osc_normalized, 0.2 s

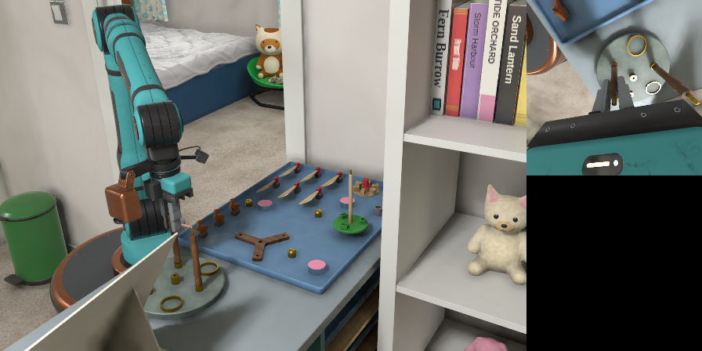R 522 -365 906, 0 0 -100, 97 -22 0, 14. Camera 1266 -1148 1494, -49 76 -42, 85 52 -6

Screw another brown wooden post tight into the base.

[0.000, 0.000, 0.000, 0.000, 0.001, -0.674, 1.00]
